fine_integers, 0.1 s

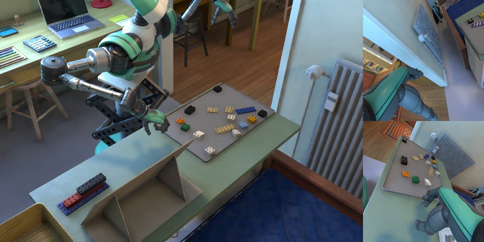R 338 -395 84, 0 0 -100, 74 67 0, 41, tips 15 19 124, 23 75 125, 7 75 126, -10 40 66, -21 39 59. L 362 436 212, 0 0 -100, -100 0 0, 96, tips 15 12 123, 21 -106 124, 4 -106 125, -13 -107 122, -28 -104 102. Base. Camera 876 -1443 1115, -29 71 -64, 92 38 1
33761,-39522,8370,-12737,-28680,13,4099,1505,1889,12441,2347,7482,12532,660,7495,12552,-969,4048,6606,-2147,3938,5946,36173,43632,21213,22200,-22224,1,9600,1504,1202,12308,2110,-10568,12423,397,-10622,12529,-1254,-10690,12154,-2813,-10440,10220,0,0,0

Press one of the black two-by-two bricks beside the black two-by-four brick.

35088,-35285,8239,-10447,-29591,18,4116,1499,1904,12442,2342,7525,12528,663,7487,12555,-971,4045,6550,-2140,3942,5888,36172,43626,21225,22198,-22222,5,9600,1504,1202,12308,2110,-10568,12423,397,-10621,12529,-1254,-10690,12154,-2813,-10440,10220,-5,16,2
